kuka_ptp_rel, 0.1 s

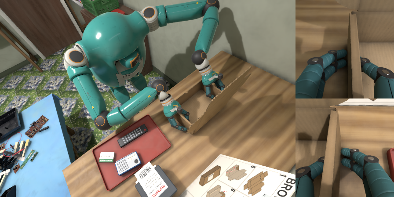R joints 79 29 -53 104 19 -95 158, 593 -16 842, 69 -1 -72, 4 -100 5, 10, tips 0 -27 144, 12 1 146, -12 0 144. L joints 94 78 -84 119 -142 59 -9, 593 250 845, 69 1 -73, -3 -100 -5, 10, tips 0 24 145, 12 -4 145, -12 -4 146. Torso joints 403. Base. Camera 778 -247 1523, -53 25 -81, 61 78 -16

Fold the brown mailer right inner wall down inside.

R: PTP_REL {A1 0.35, A2 -0.24, A3 -0.51, A4 -0.36, A5 -0.30, A6 -0.76, A7 -0.55}
R: GRIP(36.8)
R: SET_thumb({thumb_x 0.0, thumb_y -8.8, thumb_z 0.6})
R: SET_index({index_x 0.0, index_y 12.8, index_z 0.4})
R: SET_middle({middle_x 0.0, middle_y 12.7, middle_z -0.1})
L: PTP_REL {A1 0.10, A2 -0.46, A3 -0.22, A4 0.03, A5 -0.57, A6 1.34, A7 -0.30}
L: GRIP(35.2)
L: SET_thumb({thumb_x 0.0, thumb_y 8.4, thumb_z 0.1})
L: SET_index({index_x 0.0, index_y -9.4, index_z 0.3})
L: SET_middle({middle_x 0.0, middle_y -10.9, middle_z 0.3})
